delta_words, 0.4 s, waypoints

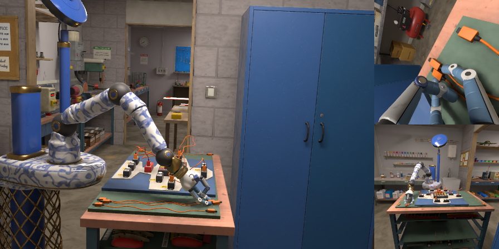R 117 520 1406, 76 65 -4, -65 76 5, 31, tips 0 28 103, 16 11 146, -21 10 148. Base. Camera 555, 1 15 99, 100 -4 0

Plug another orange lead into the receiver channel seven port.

R right 1 down 4 away 4 tipaway 1 ccw 4 tipleft 1 open 6t500499500i497509500m499506501 B500500500
